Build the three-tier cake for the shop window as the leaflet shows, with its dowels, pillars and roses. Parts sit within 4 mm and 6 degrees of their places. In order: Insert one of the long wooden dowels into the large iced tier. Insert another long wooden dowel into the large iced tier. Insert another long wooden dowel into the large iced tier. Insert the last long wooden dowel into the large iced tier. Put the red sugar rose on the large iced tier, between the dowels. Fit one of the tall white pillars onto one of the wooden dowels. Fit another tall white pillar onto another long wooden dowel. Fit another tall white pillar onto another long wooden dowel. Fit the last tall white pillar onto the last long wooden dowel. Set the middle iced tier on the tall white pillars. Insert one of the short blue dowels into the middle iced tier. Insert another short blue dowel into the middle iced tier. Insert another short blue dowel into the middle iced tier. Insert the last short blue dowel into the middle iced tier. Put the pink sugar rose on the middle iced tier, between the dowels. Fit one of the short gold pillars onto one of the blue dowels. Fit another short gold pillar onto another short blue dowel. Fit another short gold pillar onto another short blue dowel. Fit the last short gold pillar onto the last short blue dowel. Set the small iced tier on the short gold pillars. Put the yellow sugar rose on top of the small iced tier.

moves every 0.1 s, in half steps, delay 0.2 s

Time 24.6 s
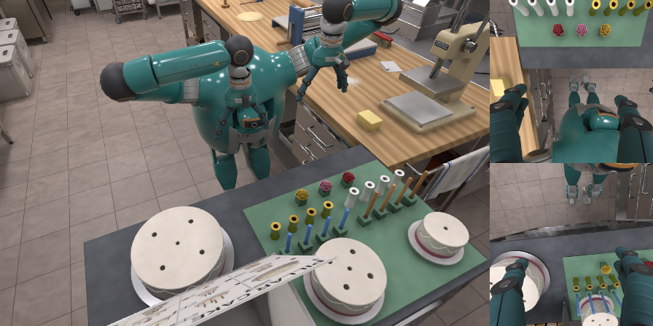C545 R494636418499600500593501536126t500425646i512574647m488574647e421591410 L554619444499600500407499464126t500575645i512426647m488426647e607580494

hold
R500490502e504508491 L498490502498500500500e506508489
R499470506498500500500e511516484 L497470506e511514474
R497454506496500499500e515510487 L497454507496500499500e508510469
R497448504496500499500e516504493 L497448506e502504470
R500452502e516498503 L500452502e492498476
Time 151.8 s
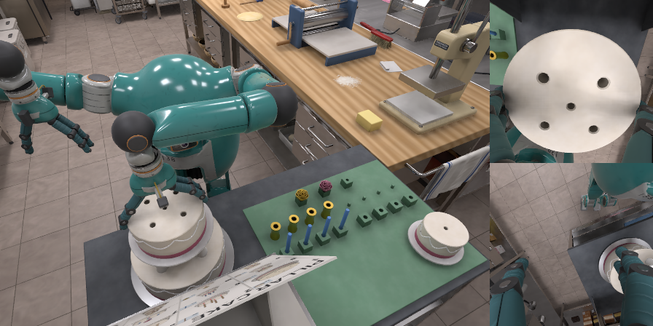C545 R377623388499600500600501508126t500425646i512574647m488574647e314591418 L451636347501600501410502457126t500593633i512409635m488409635e514591383

L498496499t500502499i500498499m500498499
L498492499t500502498i500497498m500497498
L500488500t500503496i500496497m500496497
L499480502t500506494i500491494m500491494
L500472500m500492495
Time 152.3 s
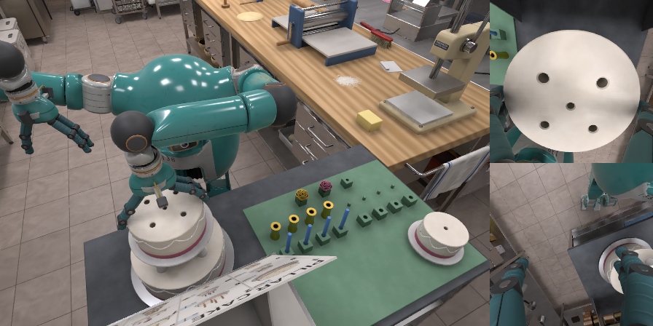C545 R377623387499600500600501508126t500425646i512574647m488574647e314591418 L451635347501600502410502457126t500596631i512405633m488406634e514590383

L500466500
L500464500i500498499
L500476500
hold
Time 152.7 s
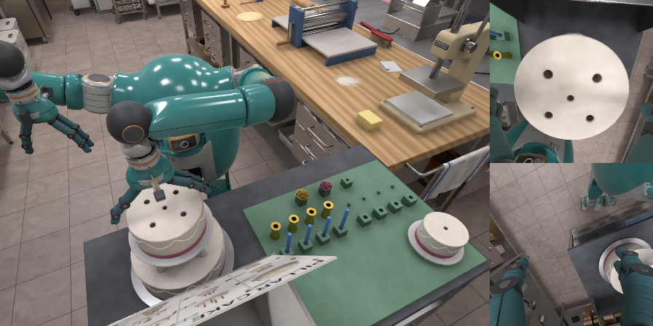C545 R377623387499600500600501508126t500425646i512574647m488574647e314591418 L451629347501600502410502457126t500601626i512398629m488398629e512587384

Lt500501500
Li500501500
L502496501t500496504i500506503m500505503
L513486501t500488510i500514508m500513508
L526474500t500488510i500513509m500513509
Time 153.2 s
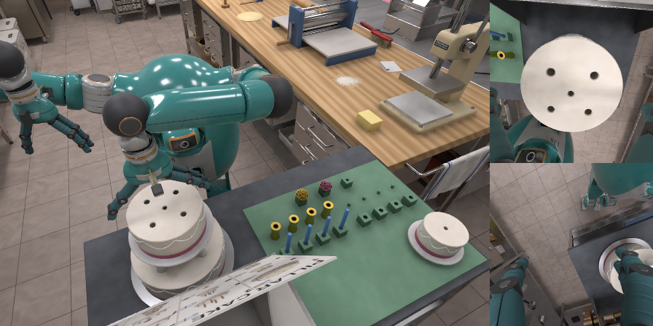C545 R377623387499600500600501508126t500425646i512574647m488574647e314591418 L451627347501600502410502457126t500602626i512398629m488398629e512586384

L554476500t500487510i500512508m500512508
L582484500t500488509i500513509m500510507e562480527
L599492501501500498500t500487508i500513508m500514508e574476536
L604494503t500487506i500513506m500513507e577488535
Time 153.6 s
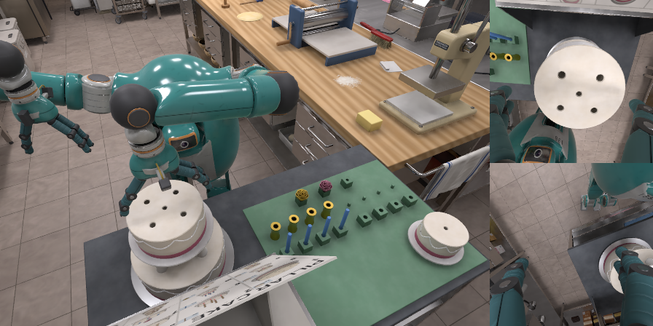C545 R377623388499600500600500508126t500425646i512574647m488574647e314591418 L460623347501600501410502457126t500588638i512414639m488413639e521584387

L602512504t500489504i500513504m500513505
L599522501i500511501m500511502
L592542502i500513501m500512501
L585556502t500497500i500512500m500512500
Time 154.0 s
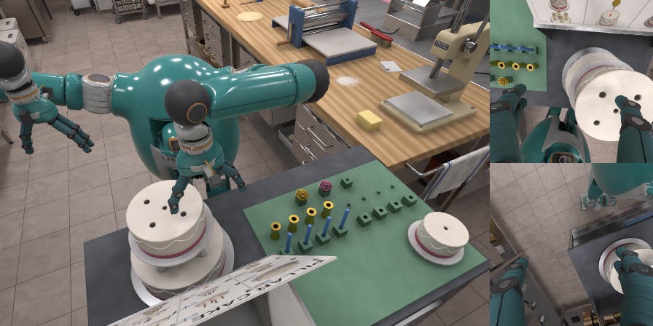C545 R377623388499600500600500508126t500425646i512574647m488574647e314591418 L480623347502600501410502457126t500574645i512428646m488426646e534583393

L584564501t500494500i500512500m500511500
L584566501t500490500i500511500m500511500
L581568502501500498500t500490500i500511500m500511500
L579568501t500491500i500511500m500511500
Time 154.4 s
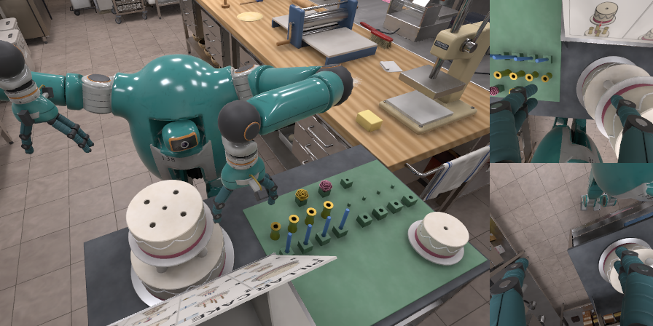C545 R377623388499600500600500508126t500425646i512574647m488574647e314591418 L502636348502600501410502457106t500567646i512445647m488443647e552592401

L575568502t500491500i500511500m500511500e541524533
L566566502498502499500t500491499i500512500m500512500
L545554501t500491499i500512500m500512500
L523542501t500490500i500512500m500512500
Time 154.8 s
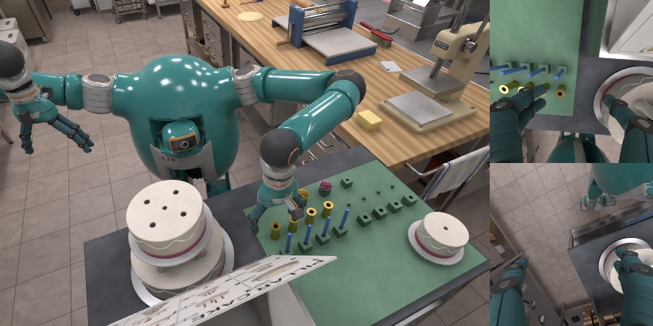C545 R377623388499600500600500508126t500425646i512574647m488574647e314591418 L517649348502600502410503457083t500556646i512457647m488455647e559597407

L506522500t500490500i500512500m500512500
Lt500490500i500512500m500512500
Lt500489500i500506500m500506500
Lt500488500i500505500m500506500
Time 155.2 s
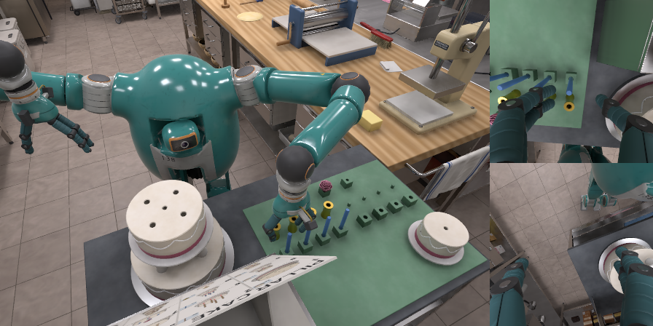C545 R377623387499600500600501508126t500425646i512574647m488574647e314591418 L523659348503600501409503458054t500542646i512473647m488471647e563600410

Lt500488500i500502500
Lt500488500
Lt500495499i500505499m500506499
L500502500t500497500i500501500m500501500
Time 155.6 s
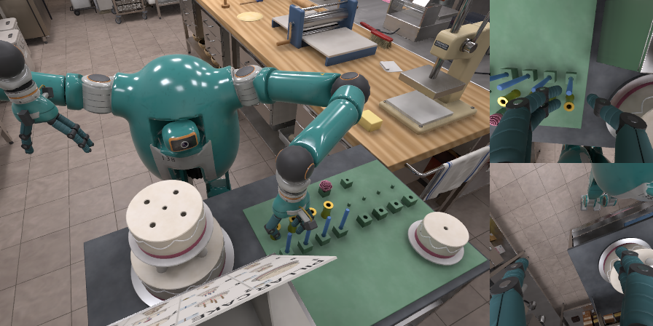C545 R377623388499600500600501508126t500425646i512574647m488574647e314591418 L523658348503600501409503458033t500528646i512479647m488478647e563600410

L500512500t500498500
L501526498502498501500i500498500
L501538498
L500542500
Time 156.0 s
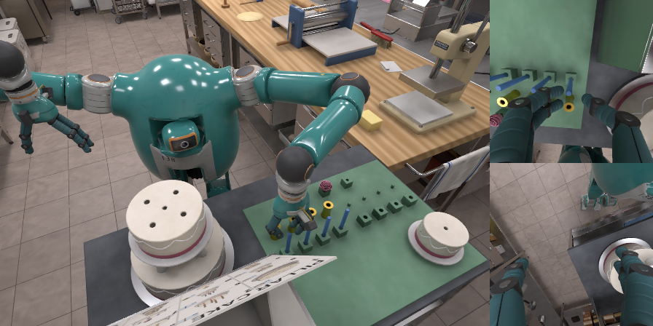C545 R377623388499600500600501508126t500425646i512574647m488574647e314591418 L523660348503600501410503458026t500523645i512480647m488480647e563602409

L499538502
L499526502
L500514500
L500504500
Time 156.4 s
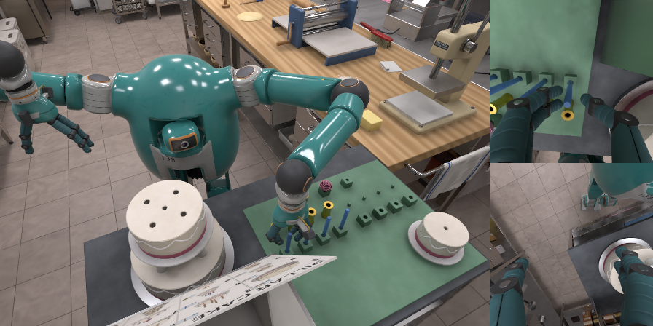C545 R377623388499600500600501508126t500425646i512574647m488574647e314591418 L523669348503600502410503457026t500522645i512479647m488479647e563605408

hold
hold
Lt500495500i500505500m500505500
hold
Lt500495500i500505500m500506500
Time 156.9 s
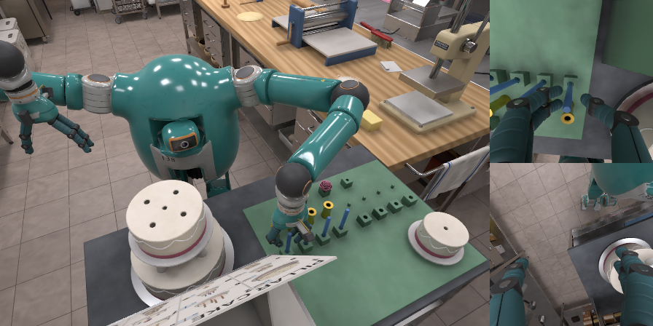C545 R377623388499600500600501508126t500425646i512574647m488574647e314591418 L523670348503600502410503457026t500522645i512479647m488480647e564605408

Lt500495500i500505500m500506500
Lt500495500i500505500m500506500
Lt500495500i500505500m500506500
Lt500495500i500505500m500506500
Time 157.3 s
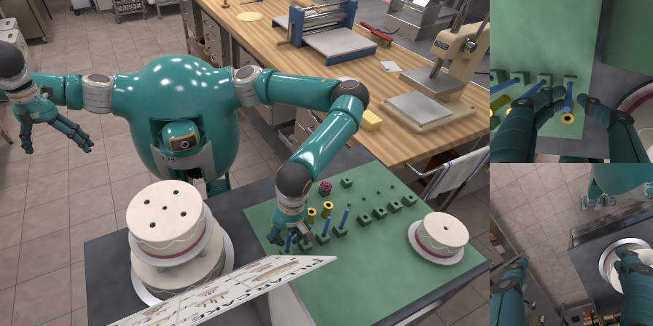C545 R377623388499600500600501508126t500425646i512574647m488574647e314591418 L523670348503600502410503457014t500516645i512485647m488486647e564605408

Lt500495500i500505500m500506500
Lt500495500i500505500m500505500
Lt500499500i500501500m500502500
Lt500498499i500502499m500502499
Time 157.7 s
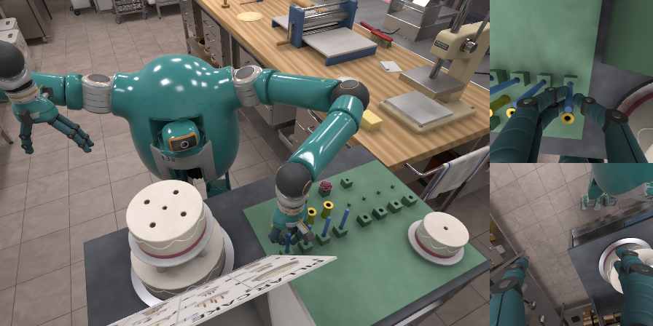C545 R377623388499600500600501508126t500425646i512574647m488574647e314591418 L523670348503600502410503457002t500510646i512490647m488492647e564605408

Lm500502498
Lt500496499i500504499m500504499
Lm500503499
hold
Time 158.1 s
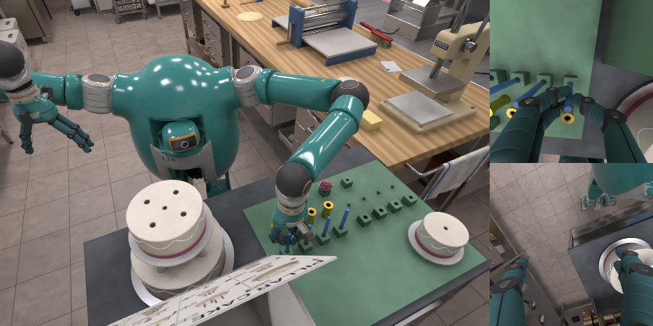C545 R377623388499600500600501508126t500425646i512574647m488574647e314591418 L523670348503600502410503457000t500510646i512491647m488494647e564605408

hold
L500482500
L498462499
L496448499
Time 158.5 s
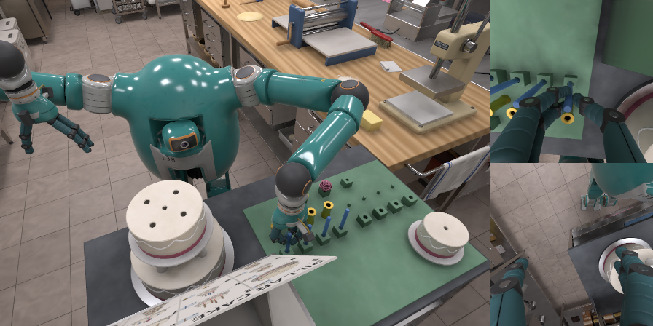C545 R377623388499600500600501508126t500425646i512574647m488574647e314591418 L523669348503600502410503457000t500509646i512491647m488495647e564604409

L493442497
L473428493e479468487
L452418492501500498500e466462478
L440416489e458464470
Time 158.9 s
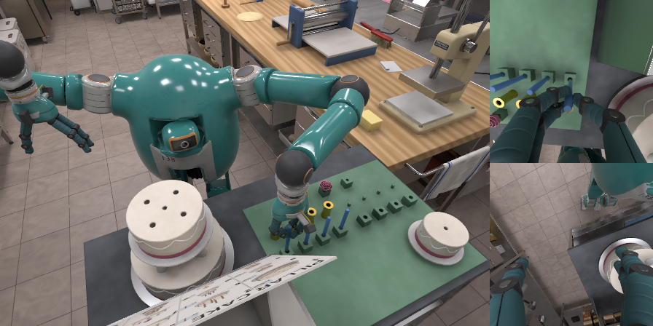C545 R377623388499600500600501508126t500425646i512574647m488574647e314591418 L522657347502600501410503457000t500509646i512491647m488496647e561599408

L433416489e454464469
L433420489
L433416489
L432416488
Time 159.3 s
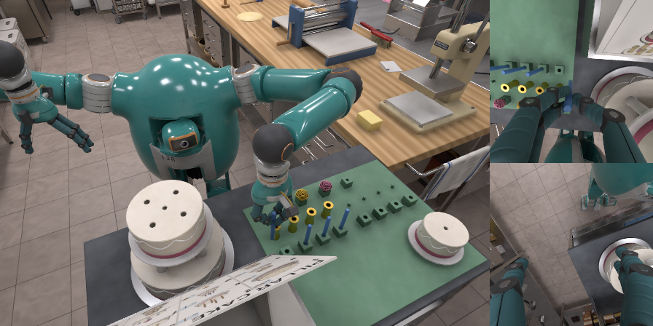C545 R377623388499600501600501508126t500425646i512574647m488574647e314591418 L510641346503600502410503457000t500509646i512491647m488496647e554593403

L432418488
L431420490e427446484
L432420488e418434495
L432420488498498499500e413438498
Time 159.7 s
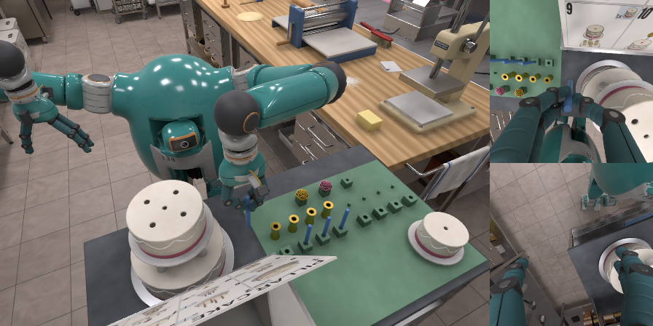C545 R377623388499600500600501508126t500425646i512574647m488574647e314591418 L493620343503600502410503457000t500509646i512491647m488496647e536582395

L431424490e408446500
L430448487e412466495
L428464486
L418490485
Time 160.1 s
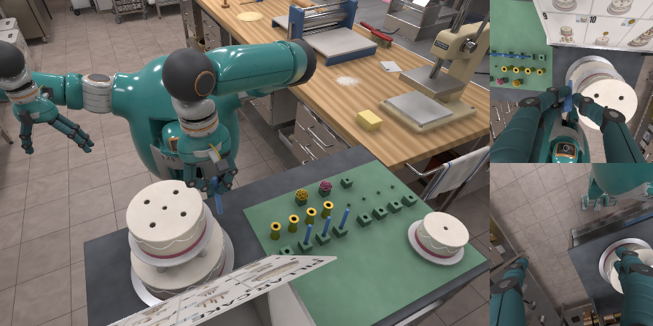C545 R377623388499600500600501508126t500425646i512574647m488574647e314590418 L478603341503600502410503457000t500509646i512491647m488496647e516570395

L403498485
L398508485
L406512486
L435518489
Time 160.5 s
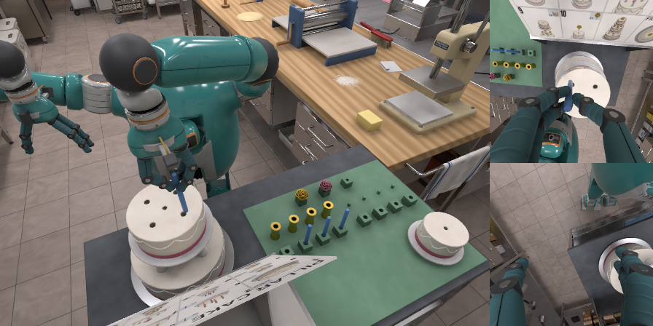C545 R377623387499600500600501508126t500425646i512574647m488574647e314591418 L461601338503600502410503457000t500509646i512491647m488496647e501571392

L464524494
L487518495
hold
L500500500
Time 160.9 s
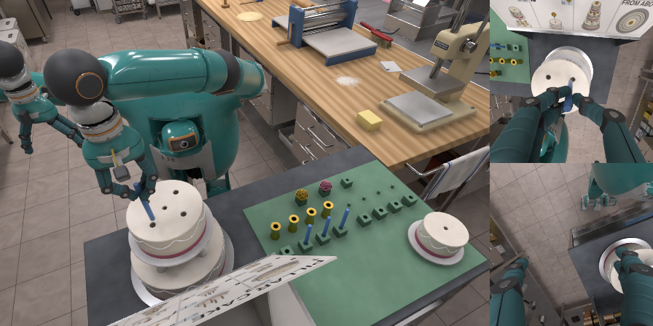C545 R377623388499600500600501508126t500425646i512574647m488574647e314591418 L446605336503600502410504457000t500509646i512491647m488496647e484576391

hold
hold
L500502500497500501500
L498506499496500500500
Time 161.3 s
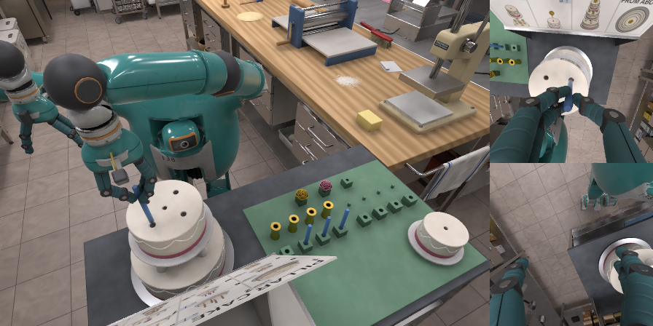C545 R377623388499600500600501508126t500425646i512574647m488574647e314591418 L446606336503600502410503457000t500509646i512491647m488496647e484576390

L500514500
L500524500
L500536500
L500546500
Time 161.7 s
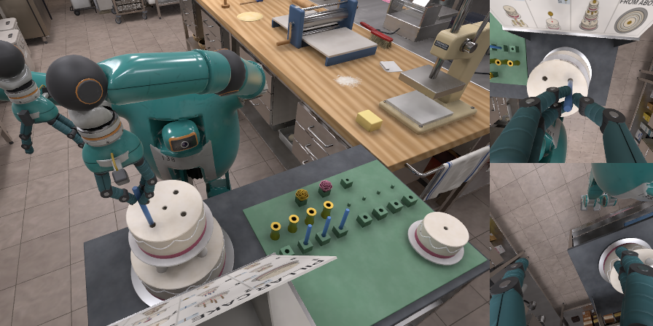C545 R377623388499600500600501508126t500425646i512574647m488574647e314591418 L445607335503600500410502457000t500509646i512491647m488496647e487575390

L500548500
L500550500
L500550500
L500548500
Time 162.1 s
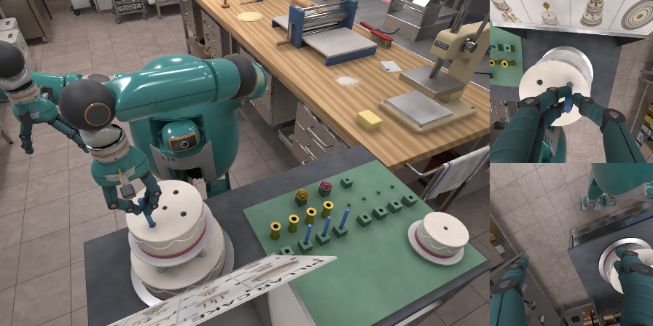C545 R377623387499600500600501508126t500425646i512574647m488574647e314591418 L445618335503600500410503457000t500509646i512491647m488496647e494578387

L500534500
L500518500
L500508500
hold
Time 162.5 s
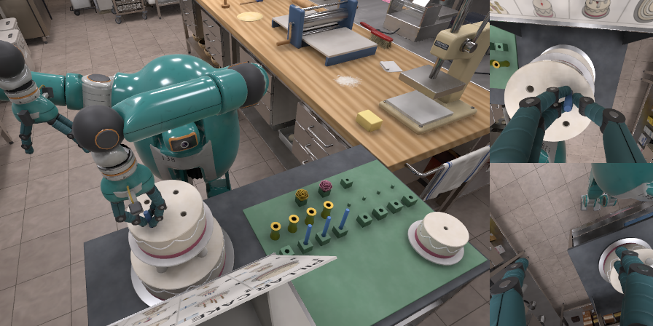C545 R377623387499600500600501508126t500425646i512574647m488574647e314591418 L445626335503600500410503457000t500509646i512491647m488496647e497581386

hold
hold
Lt500501499i500499499m500497500
Lt500508499i500492499m500489500
Lt500513500i500488500m500484501
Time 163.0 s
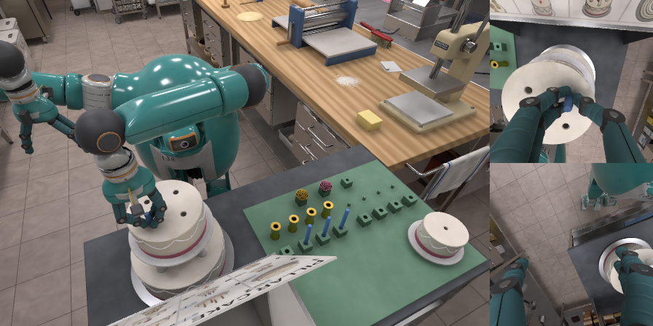C545 R377623388499600500600501508126t500425646i512574647m488574647e314591418 L445627335503600500410503456000t500509646i512491647m488495646e497581386

Li500489500m500485500
Li500492500m500489500
Li500497500m500496500
Lt500501500
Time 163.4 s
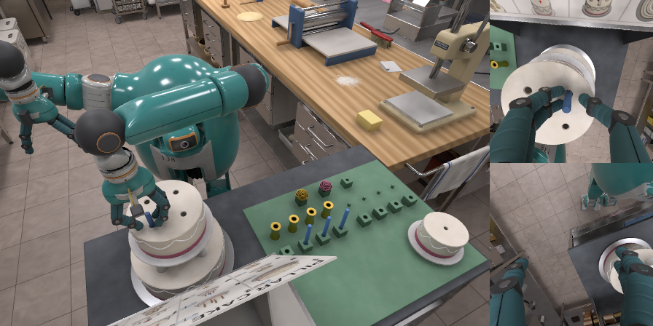C545 R377623388499600500600501508126t500425646i512574647m488574647e314591418 L445627335503600500410503456023t500520646i512480647m488481647e497581386

hold
Lm500501500
hold
L500498500
L500496500
L500490500
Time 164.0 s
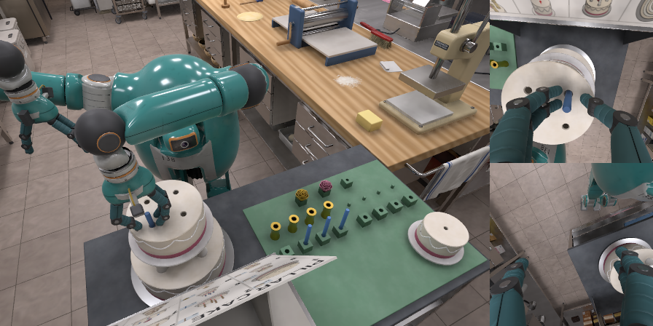C545 R377623388499600500600501508126t500425646i512574647m488574647e314591418 L445627335503600500410503456026t500522646i512479647m488479647e497581386

L500480500
L498466499
L502454501
L514450501
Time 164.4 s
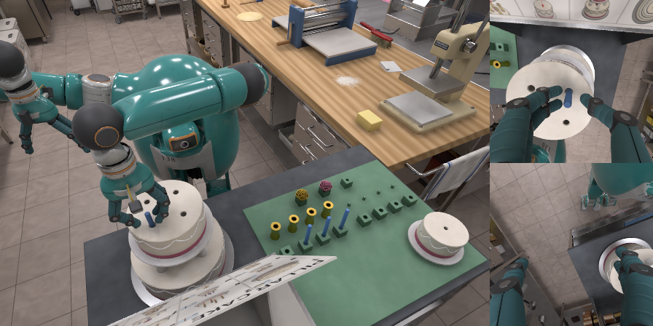C545 R377623388499600500600501508126t500425646i512574647m488574647e314591418 L445622335503600500410503456026t500522646i512479647m488479647e496580387

L528454505
L554470511e546476514
L578488516e580478517
L594510518e599488516
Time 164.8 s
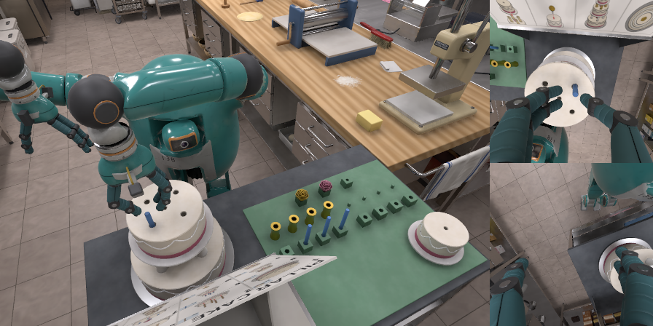C545 R377623388499600500600501508126t500425646i512574647m488574647e314591418 L450614336503600500410502457026t500522646i512479647m488479647e496577388

L596528519502500501500
L596534519
L593534520
L593540520
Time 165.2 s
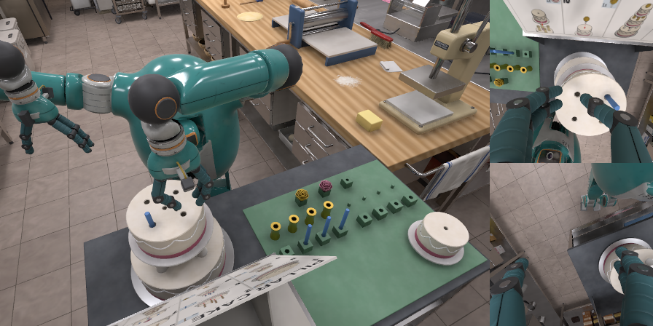C545 R377623387499600500600500508126t500425646i512574647m488574647e314591418 L473617340503600500410502457026t500522646i512479647m488479647e522575393

L590544518503500499500
L588546518
L588548518502500501500
L588550518e568522540
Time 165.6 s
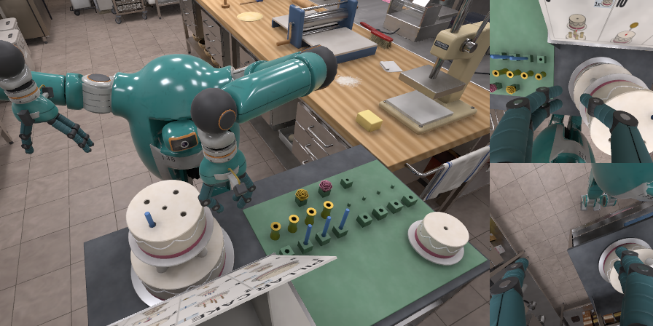C545 R377623388500600500600500508126t500425646i512574647m488574647e314591418 L493627345503600500410503456026t500522646i512479647m488479647e540579400

L588550518e559518541
L586550517
L585552519503502499500
L585554519
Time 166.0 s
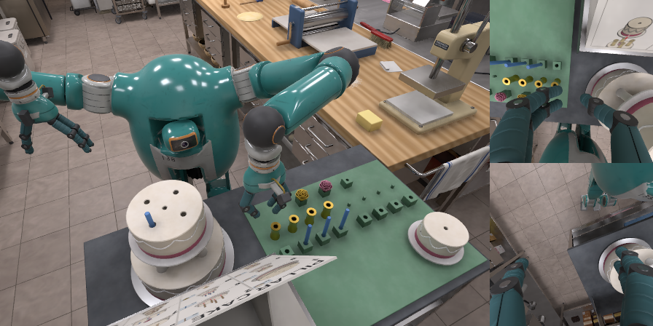C545 R377623388499600500600500508126t500425646i512574647m488574647e314591418 L510637348502600500410502457026t500522646i512479647m488479647e551583406

L584556516
L576556515
L565554515
L544548509
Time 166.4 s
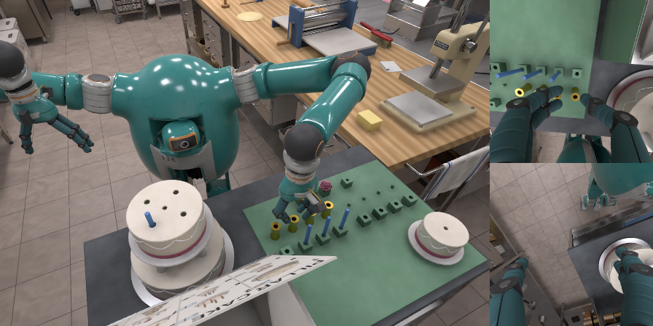C545 R377623388499600500600500508126t500425646i512574647m488574647e314591418 L528649352503600501410503457026t500522646i512479647m488479647e562589415

L522538504
L508520501
L502506501
hold
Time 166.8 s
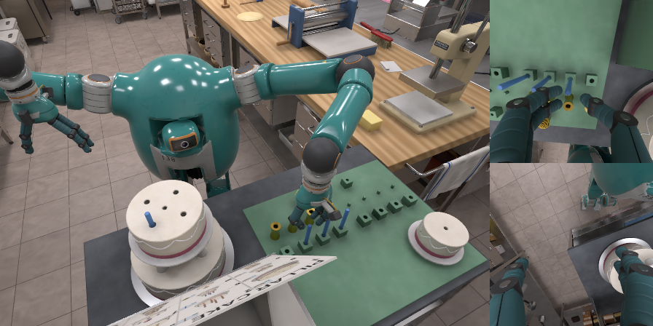C545 R377623387499600500600501508126t500425646i512574647m488574647e314591418 L537659353503600501410503457026t500522646i512479647m488479647e567594420

hold
L500512500t500495500i500504500m500504500
L499524502500498500500t500494500i500505500m500505500
L499536504t500494500i500505500m500505500
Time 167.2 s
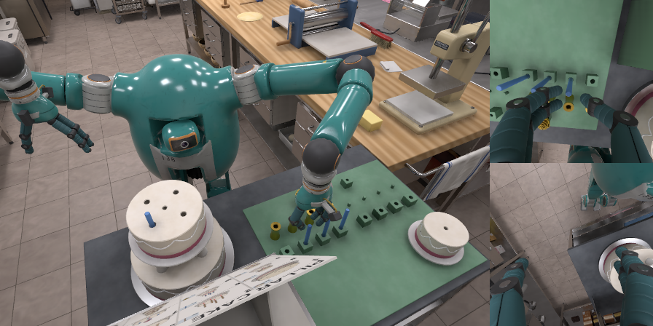C545 R377623388499600500600501508126t500425646i512574647m488574647e314591418 L537660353503600501410503457024t500521646i512479647m488480647e567595420

L499542502t500494500i500505500m500505500e501506498
L499538502t500494500i500505500m500505500
L499526502499500502500t500494500i500505500m500505500
L502516501t500494500i500506500m500505500
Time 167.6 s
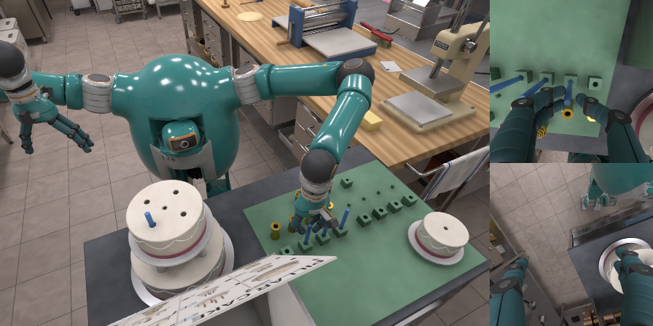C545 R377623388499600500600501508126t500425646i512574647m488574647e314591418 L537667354503600501410503456012t500514646i512485647m488485647e568596419

Lt500494500i500506500m500505500
Li500506500m500505500
Lt500500499i500506500m500506500
Lt500496498i500503498m500503498
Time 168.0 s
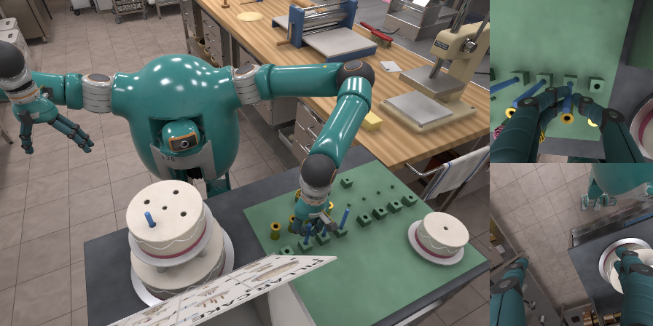C545 R377623387499600500600501508126t500425646i512574647m488574647e314590418 L537670354502600501410502456000t500508646i512490647m488490647e568597419

Li500502498m500502498
hold
hold
L500482500
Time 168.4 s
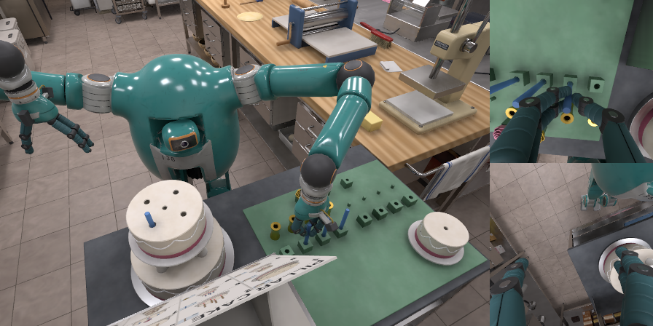C545 R377623387499600500600501508126t500425646i512574647m488574647e314590418 L537670354502600501410502456000t500507646i512491647m488491647e568597419

L498462499
L496446500
L487438499
L467430497
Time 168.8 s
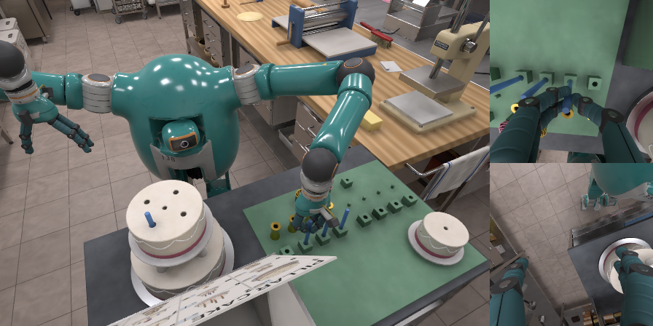C545 R377623388499600500600501508126t500425646i512574647m488574647e314590418 L536662354502600501410502456000t500507646i512491647m488491647e568595420

L443422497
L431420496e467462474
L424420496
L422422497
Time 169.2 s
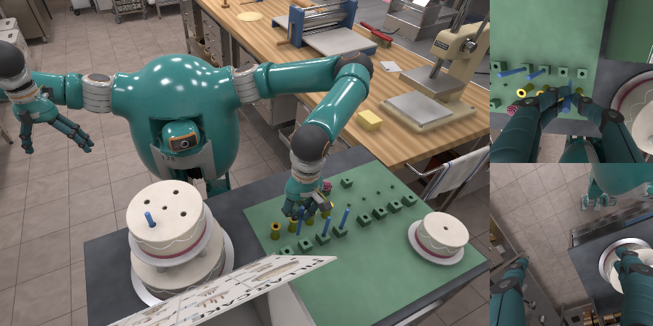C545 R377623387499600500600501508126t500425646i512574647m488574647e314591418 L526646353502600501410502456000t500507646i512491647m488491647e563589417

L422422497
L422424497
L420426496501500498500
L418426495
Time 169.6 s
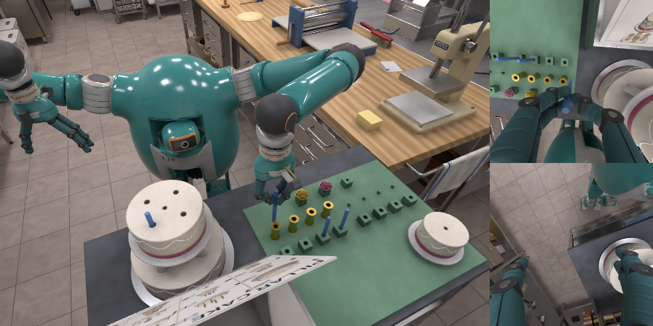C545 R377623388499600500600501508126t500425646i512574647m488574647e314591418 L508628353502600501410502456000t500507646i512491647m488491647e553581410

L420426496e435458479
L420426496
L419426498
L420436496500498500500
